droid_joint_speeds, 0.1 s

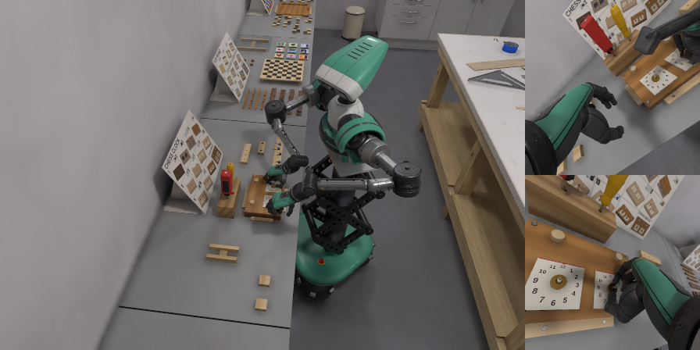R joints 84 -8 -96 92 54 -115 138, 373 117 906, 1 -1 -100, 75 -66 1, 7, tips 16 32 105, 18 64 107, 7 45 63, -10 42 56, -22 42 51. L joints 53 109 -54 128 100 -41 -4, 395 352 993, 0 0 -100, -91 42 0, 44, tips 15 -17 124, 24 -77 125, 7 -77 125, -10 -40 66, -21 -39 59. Torso joints 269. Base. Camera 661 1355 2155, -14 -72 -68, -98 18 1

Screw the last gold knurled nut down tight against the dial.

[0.03, -0.07, -0.03, -0.09, 0.08, -0.02, 0.08, 0.89, -0.009, -0.010, -0.009, -0.006, 0.017, -0.001, 0.000, 0.000, 0.000, 0.000, 0.000, 0.000, 0.000, 0.000, 0.000, 0.00, -0.01, -0.01, -0.01, 0.01, 0.00, -0.01, 0.54, 0.000, 0.000, 0.000, 0.000, 0.000, 0.000, 0.000, 0.000, 0.000, 0.000, 0.000, 0.000, 0.000, 0.000, 0.000, 0.001, 0.000, 0.000, 0.00]
